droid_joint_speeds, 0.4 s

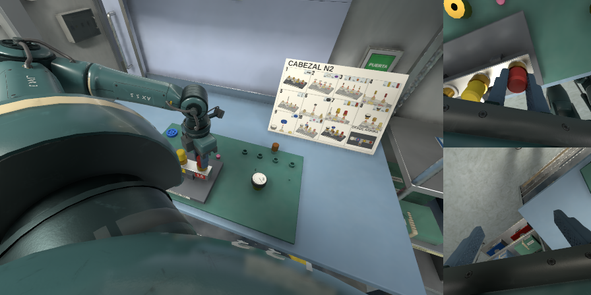R joints 116 56 -93 121 -68 99 -114, 357 -214 330, 0 0 -100, 0 100 0, 110. L joints 39 94 -58 130 -101 74 32, 293 376 116, 0 0 -100, -12 -99 -1, 27. Torso joints 489. Base. Head 47 46. Camera 84 59 558, 47 51 -72, 73 -68 0

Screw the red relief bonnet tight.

[0.00, 0.00, 0.00, 0.00, 0.00, 0.00, 0.00, 0.00, -0.06, -0.02, 0.07, -0.01, 0.01, 0.03, -2.23, 0.85, 0.000, 0.000, 0.000, 0.000, 0.00, 0.00]
